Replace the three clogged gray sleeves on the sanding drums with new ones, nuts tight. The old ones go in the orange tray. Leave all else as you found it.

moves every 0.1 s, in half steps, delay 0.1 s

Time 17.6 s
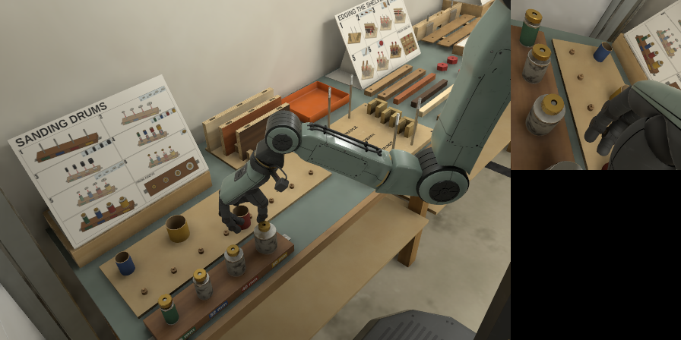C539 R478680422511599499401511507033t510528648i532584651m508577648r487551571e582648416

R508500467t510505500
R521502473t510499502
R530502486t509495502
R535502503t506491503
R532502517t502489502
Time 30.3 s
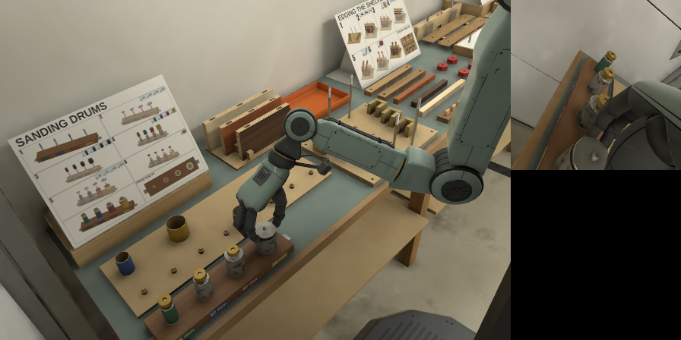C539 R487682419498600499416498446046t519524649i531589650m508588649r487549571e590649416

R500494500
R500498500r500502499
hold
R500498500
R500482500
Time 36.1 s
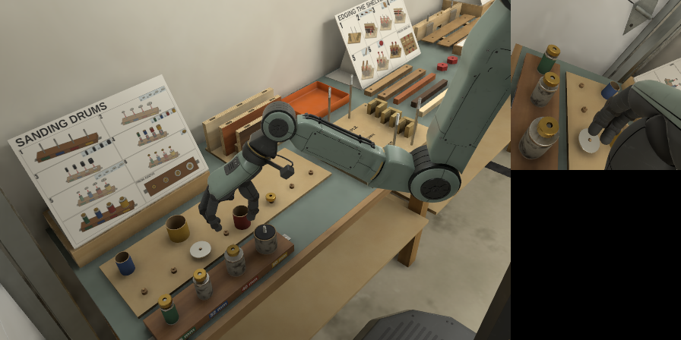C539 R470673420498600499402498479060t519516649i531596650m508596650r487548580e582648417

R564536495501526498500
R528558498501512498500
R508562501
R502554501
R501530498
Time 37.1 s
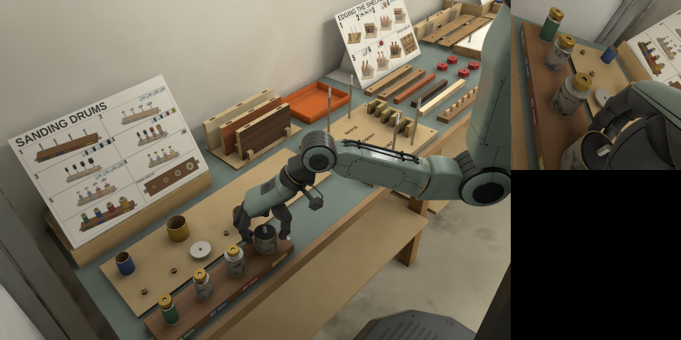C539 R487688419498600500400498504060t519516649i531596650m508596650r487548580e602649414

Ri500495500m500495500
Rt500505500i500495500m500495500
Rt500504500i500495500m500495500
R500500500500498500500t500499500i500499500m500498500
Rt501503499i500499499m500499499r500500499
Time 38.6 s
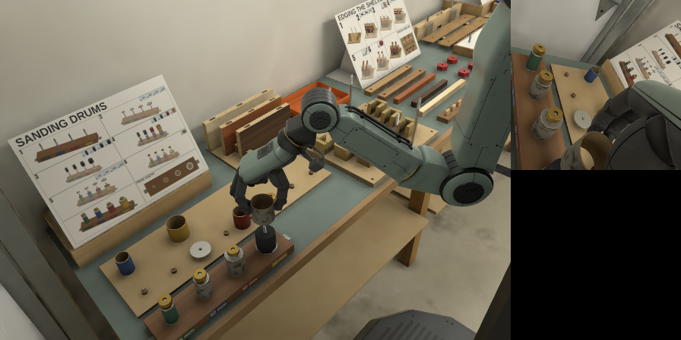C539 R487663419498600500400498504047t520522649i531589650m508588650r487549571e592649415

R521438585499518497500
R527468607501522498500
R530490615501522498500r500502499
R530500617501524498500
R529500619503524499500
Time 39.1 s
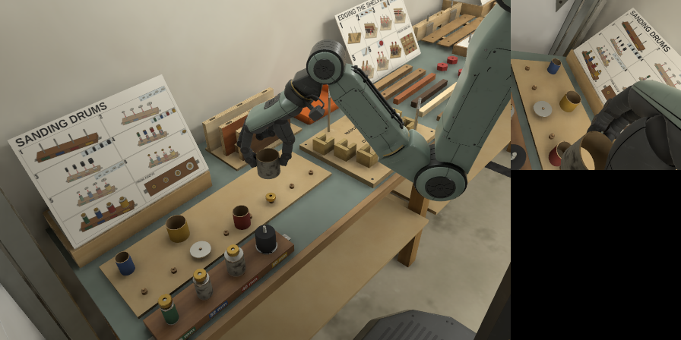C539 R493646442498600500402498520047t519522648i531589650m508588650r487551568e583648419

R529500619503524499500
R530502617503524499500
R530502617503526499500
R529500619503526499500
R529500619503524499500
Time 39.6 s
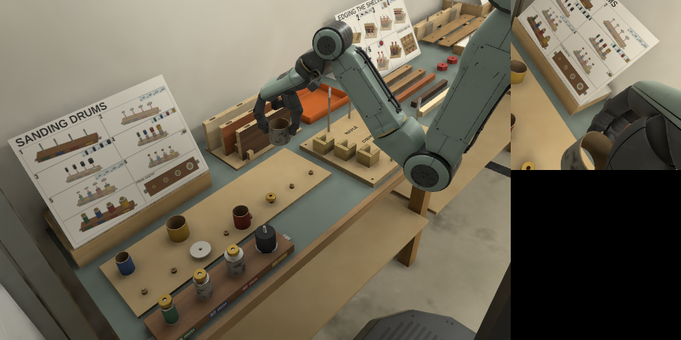C539 R501646474498600500409498542047t519522648i531589650m508588650r487552567e581647427

R530500617502524501500
R530502617502524501500
R529502619503524499500
R529500619503526499500
R531500619503526499500
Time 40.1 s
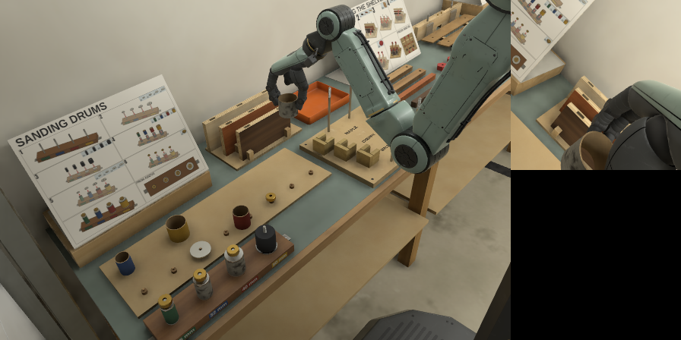C539 R509646503498600500419498559047t519522648i531589650m508588650r487552567e577644439

R531500619502524501500
R530500617502524501500
R530500617503526499500
R532500617503526499500
R531500619502524501500
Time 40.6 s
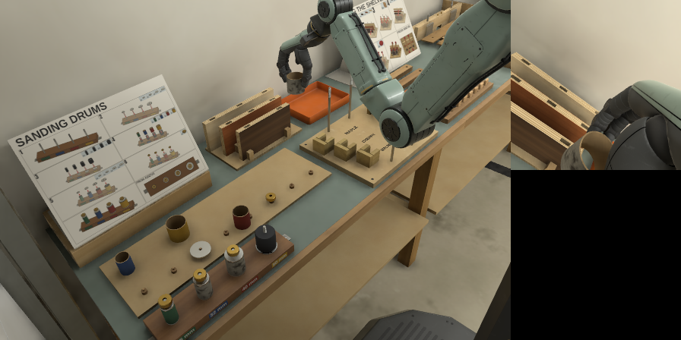C539 R517646538499600500437499577047t519522648i531589650m508588650r487552567e574638456

R531502619502524501500
R530510615504524499500
R528522610504524499500
R522552587502518501500
R516580560502512501500
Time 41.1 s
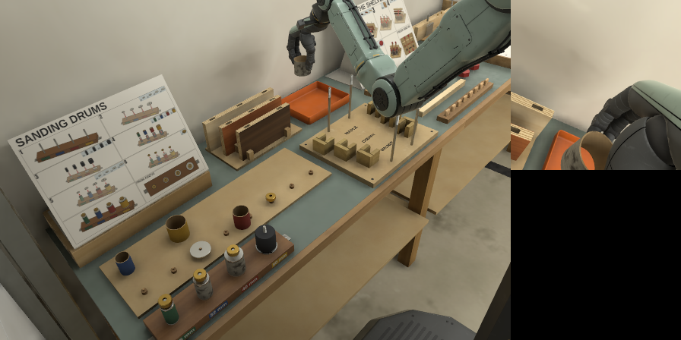C539 R525647566499600500454500589047t519522648i531589650m508588650r487552567e573628472

R509586530504508499500
R503578509
R501572498
R501568498
R500566500
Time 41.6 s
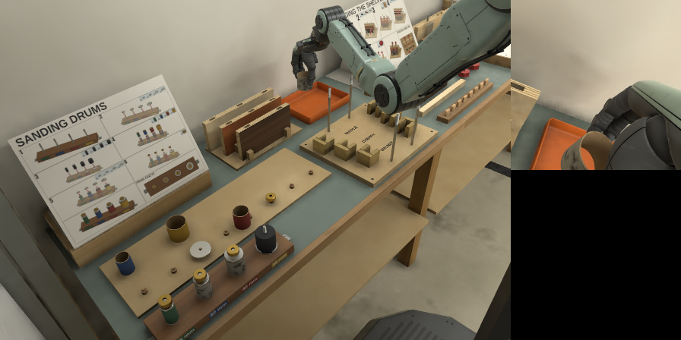C539 R528669577500600501461499592047t519522648i531589650m508589650r487552567e574628472

R500558500
R500534500
hold
hold
R501500498
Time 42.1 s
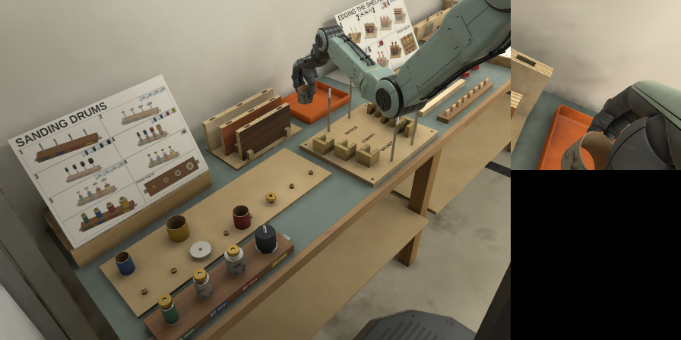C539 R528680578500600501461499592047t519522648i531589650m508588650r487552567e575630471

R500504500
R500518500
R500532500
R501544498
R500546500
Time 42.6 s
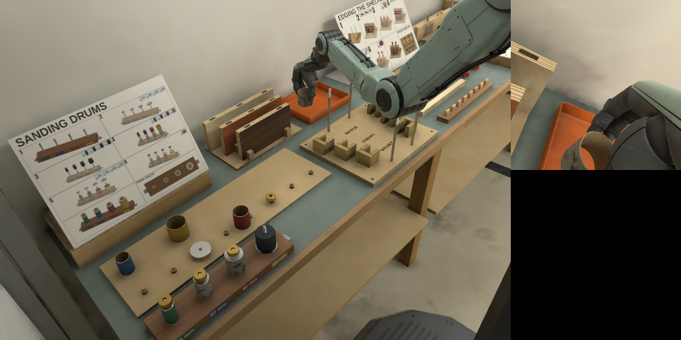C539 R528684577500600501461499592047t519522648i531589650m508588650r487552567e575630471

R500544500
R498538499
R498522499
hold
hold
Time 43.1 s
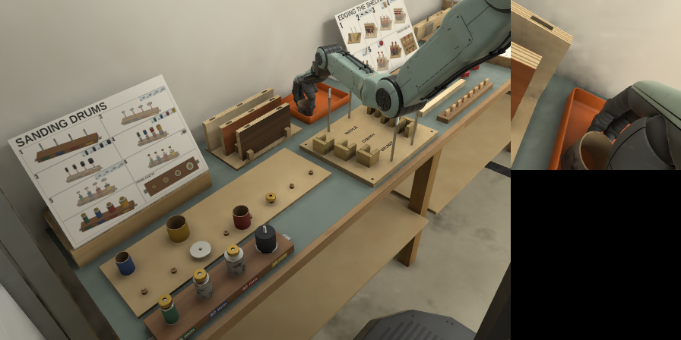C539 R527695577499600501461499592047t519522648i531589650m508588650r487552567e575630471

Rt501508499i500496500m500496499
R500500500500498500500t500503500i500499500m500499500
Rt500499500i500501500m500501500
hold
Rt500499500i500501500m500501500
R500498500i500501500m500501500
R501478498t500497500i500503500m500503500
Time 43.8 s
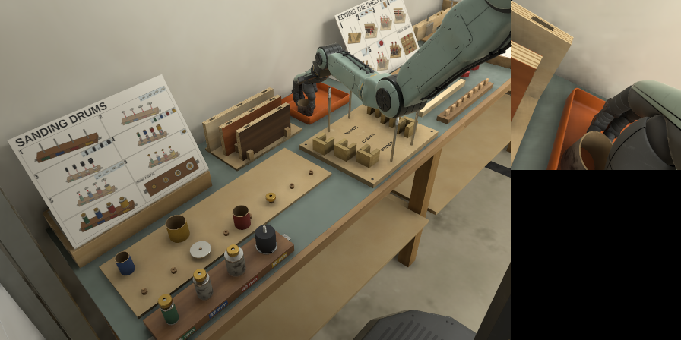C539 R527695577499600501460498592051t519520649i531590650m508590650r487552567e575630471

R501454498t500493500i500506500m500507500r500498503
R500428500500502500500t500495500i500506500r500497507
R500412500r500497508
R500396500r500499507
R499386497r500499505
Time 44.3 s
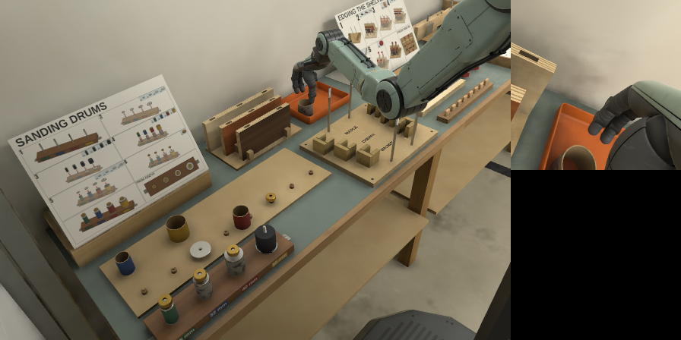C539 R528680577499600502461498592063t519515649i531597650m508597650r487549574e575630470

R488386484498496499500
R474398464498490499500r500500502
R455430437498486499500
R439464415498482499500
R432486405498480499500
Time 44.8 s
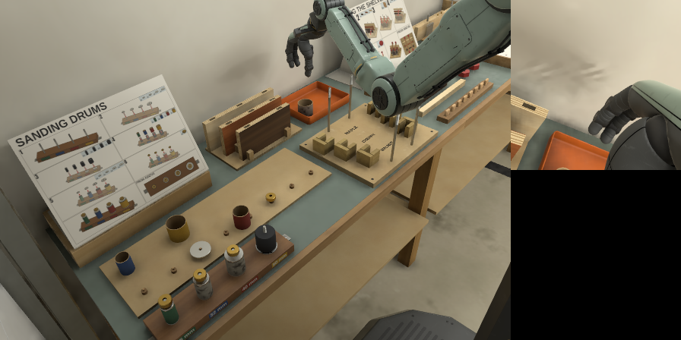C539 R524654572499600502457498590064t519514649i531597650m508597650r487548579e572629470

R431496402498478499500
R429502402498478499500
R431502402498478499500
R431500402497478501500
R431500402497480501500
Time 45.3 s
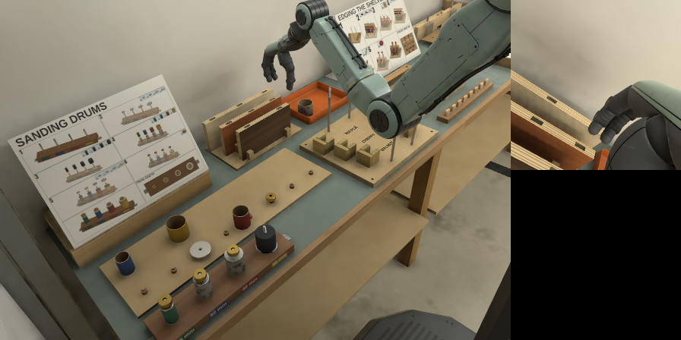C539 R505651545499600502440498580064t519514649i531597650m508597650r487549579e568635458

R429502400498480499500
R431500402500478500500
R431500402499478502500
R431500402497478501500
R431500402498478499500
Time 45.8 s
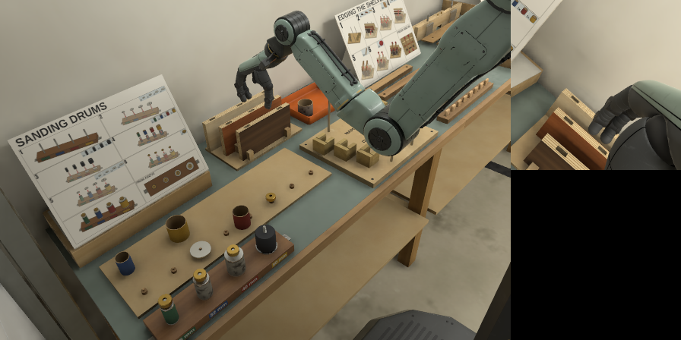C539 R484651515499600502424498565064t519514649i531597650m508597650r487549579e564638447

R431500402498480499500
R432500403497480501500
R432500405499478502500
R432500405499478502500
R432500403497480501500
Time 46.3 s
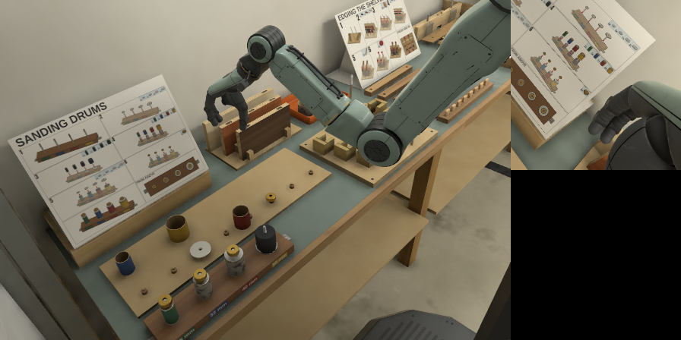C539 R465651488499600502413498549064t519514649i531597650m508597650r487549579e557638438

R431500402498480499500
R432500405500480500500
R432498403499478502500
R432500403499478502500
R432504405499480502500
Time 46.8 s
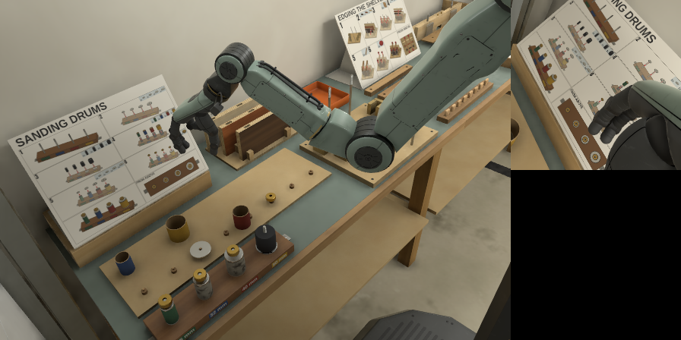C539 R448651464499600501406499533064t519514649i531597650m508597650r487549579e548636431

R435516408497480501500
R445546423497482501500
R460578443499488502500
R478596470499494502500
R494598492
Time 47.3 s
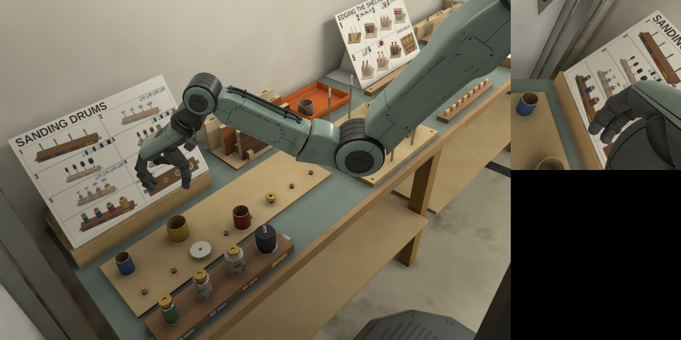C539 R431658439500600501401499515064t519514649i531597650m508597650r487549579e541632424

R501586503
R503570503
R503540503
R501512503
hold
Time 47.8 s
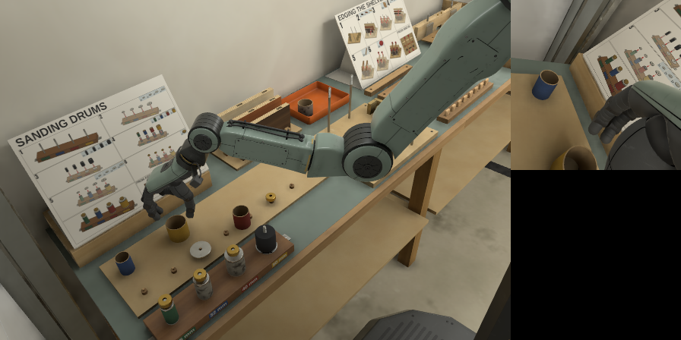C539 R429681437499600500401499513064t519514649i531597650m508597650r487549579e545635423

hold
R502516501t500502500i500499500m500499500
R500530500t501504500i500498500m500498500
R500538500t500501500i500499500m500499500
R500540500
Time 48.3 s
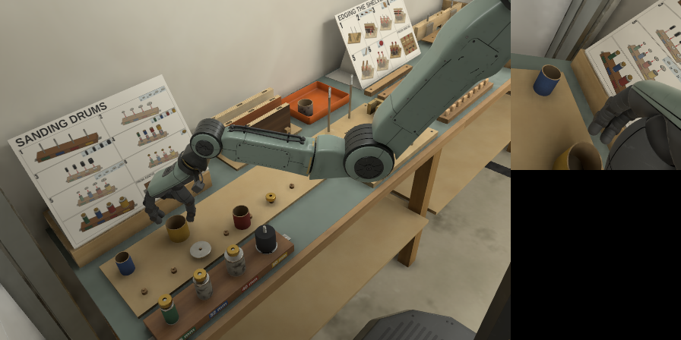C539 R429686437499600500401499513060t519517649i531596650m508596650r487549579e545635423

R502540501t500499500
R502534501
R500520500
R500506500
hold
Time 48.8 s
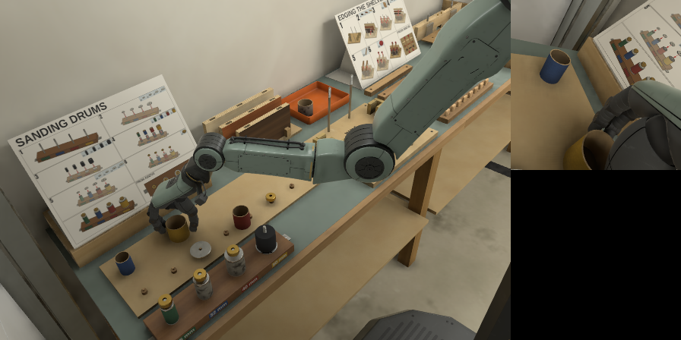C539 R429694437499600500401499513061t519516649i531596650m508596650r487549579e546635423

hold
R500500500t500502500i500498500m500498500
Rt500505500i500495500m500494500
Ri500495500
R500500500500498500500t500505500i500495500m500494500
Rt500504500i500494500m500494500
Rt500499500i500494500m500499500
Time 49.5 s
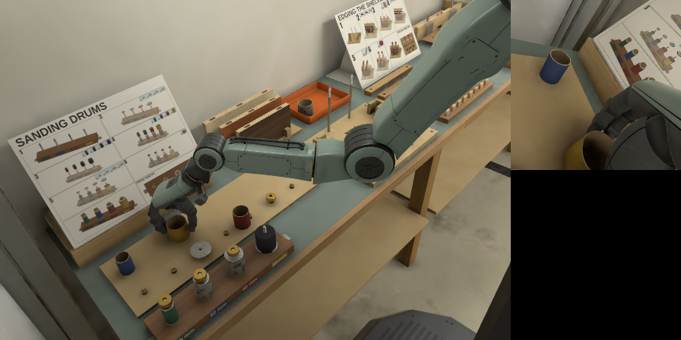C539 R429694437499600500401499513051t519520649i531591650m508590650r487549579e546635423

Rt500501500i500499500m500499500
Rt500506499i500499499m500497499r500500499
Rt501511498i499498499m500495498r500500497
R500496500t501512498i499496499m500494498r500500496
R500482500t501510499
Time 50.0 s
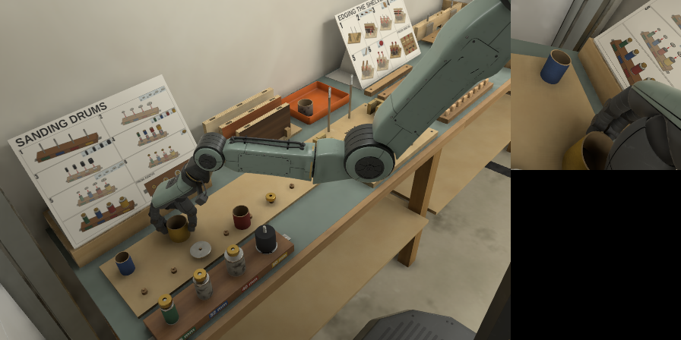C539 R429694437499600500401499513048t520521648i531588650m508588650r487549578e546635423

R500462500500502500500i500494499r500500497
R503434499t500510499r500500497
R507408498r500500497
R530404491500500500500i499495500r500501497
R556416482
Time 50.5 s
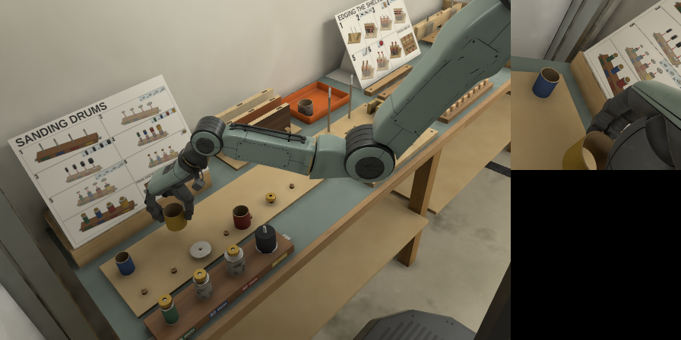C539 R430680437498600500401498513047t519522649i531587650m508588650r487549573e546635423

R584448474r500501497
R605476468
R615494463t501510499r500501498
R617500462
R619504463499498497500r500502499
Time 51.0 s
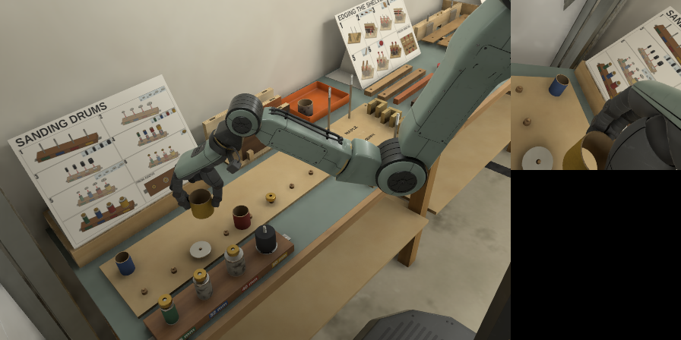C539 R453667429497600501401497514047t519522649i531587650m508588650r487550569e564644419

R619504465
R612510465
R601520467
R563536480
R523546493
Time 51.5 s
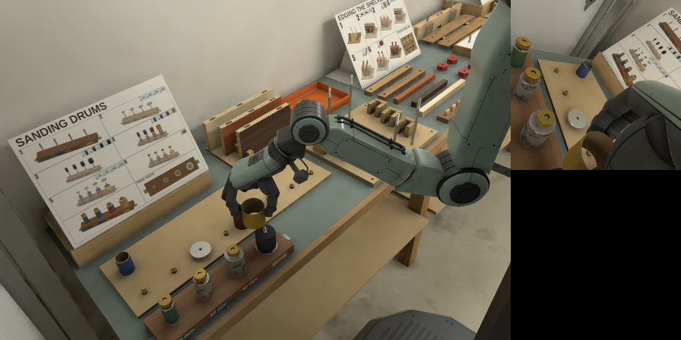C539 R481668420497600500401497513047t519522649i531587650m508588650r487552568e594649415

R503532499
R498512499
hold
hold
hold
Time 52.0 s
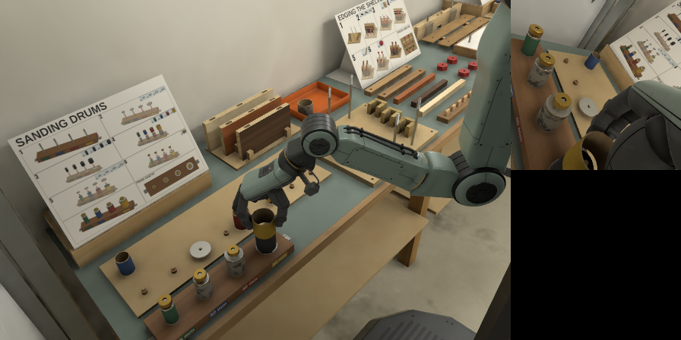C539 R487675419498600500401498513047t519522649i531587650m508588650r487552568e599649414

hold
R499502502
R497504501
R500506500500508500500
R500504500500518500500
